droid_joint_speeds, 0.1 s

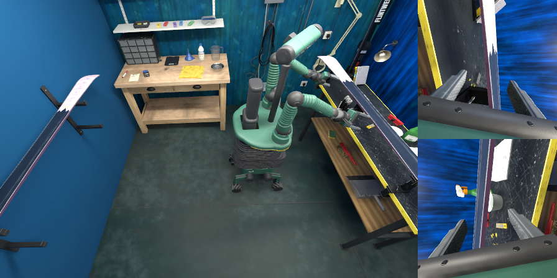R joints -36 -13 -39 133 12 -12 52, 564 -242 200, 93 -3 -36, -35 -32 -88, 82. L joints -40 -13 -42 132 10 -13 53, 568 235 202, 94 2 -35, 33 -32 89, 82. Torso joints 522. Base. Camera -457 -1141 1176, -3 64 -77, 100 -2 -5

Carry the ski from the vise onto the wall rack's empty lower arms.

[-1.19, 0.44, -1.44, 0.18, -1.17, -1.07, 1.66, 0.25, -1.08, 0.44, -1.29, 0.17, -0.92, -1.04, 1.40, 0.25, 0.000, 0.000, 0.000, 0.00]
